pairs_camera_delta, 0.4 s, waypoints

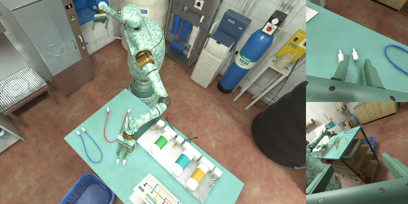R -458 -637 1446, -8 97 -23, -97 -2 25, 110. L -211 334 1092, -39 90 20, -89 -42 15, 34. Base. Camera 1186, 9 -52 -85

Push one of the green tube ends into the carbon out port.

R: position x=+0 y=+0 z=+0 | L: position x=-1 y=+5 z=+2 rotation rx=+0.0 ry=-0.1 rz=+0.2 | base forward=+0 left=+0 turn_left=+0.0
